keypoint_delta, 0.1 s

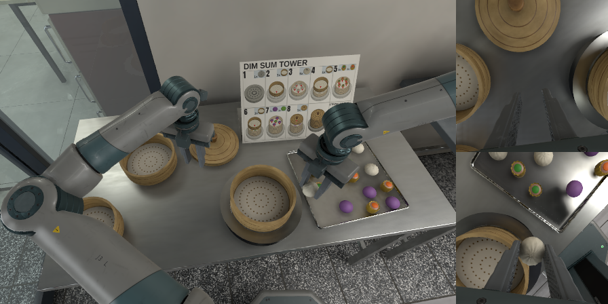R 222 634 321, 1 100 0, 66 -1 -76, 39. L -108 651 424, 1 100 -1, 96 -1 -29, 34. Base. Camera 802, -1 82 57, 100 1 0

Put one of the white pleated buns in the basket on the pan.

R434495488499499497496500506 L444521533498500501498499502 B500500500
